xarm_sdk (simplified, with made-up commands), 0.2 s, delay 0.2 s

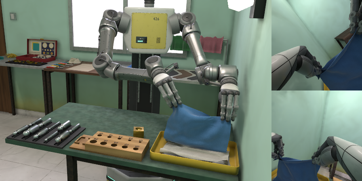R 826 69 982, 49 41 -77, 87 -22 44, 0, tips 17 43 136, 25 54 136, 6 54 137, -11 52 131. L 877 242 945, 48 -12 -87, -85 20 -50, 0, tips 17 -41 135, 26 -53 135, 7 -53 136, -11 -51 132. Base. Camera 1780 -116 1303, -96 3 -28, 2 100 2
right.set_servo_cartesian([825.7, 69.0, 982.5, 150.3, -27.9, 90.5])
right.set_gripper_position(0)
right.move_thumb(17.1, 42.8, 135.6)
right.move_index(25.5, 53.6, 135.6)
right.move_middle(6.4, 54.2, 137.0)
right.move_ring(-11.1, 51.7, 130.9)
left.set_servo_cartesian([877.0, 242.0, 944.8, -150.3, -0.2, -103.4])
left.set_gripper_position(0)
left.move_thumb(16.8, -40.7, 135.3)
left.move_index(25.7, -52.8, 135.3)
left.move_middle(7.2, -53.2, 136.3)
left.move_ring(-11.3, -51.4, 131.7)
base.move(0.0, 0.0, 0.0)

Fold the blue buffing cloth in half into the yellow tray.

right.set_servo_cartesian([859.4, 57.4, 946.2, 150.0, -27.2, 90.7])
right.move_thumb(19.0, 62.0, 128.7)
right.move_index(22.6, 43.8, 131.7)
right.move_middle(5.9, 46.7, 133.3)
right.move_ring(-11.0, 51.5, 130.8)
left.set_servo_cartesian([914.1, 230.4, 908.3, -150.1, 0.0, -103.3])
left.set_gripper_position(5)
left.move_thumb(18.9, -60.0, 128.4)
left.move_index(22.2, -43.7, 132.1)
left.move_middle(6.3, -46.6, 133.0)
left.move_ring(-11.3, -52.2, 131.7)
base.move(0.0, 0.1, 0.0)
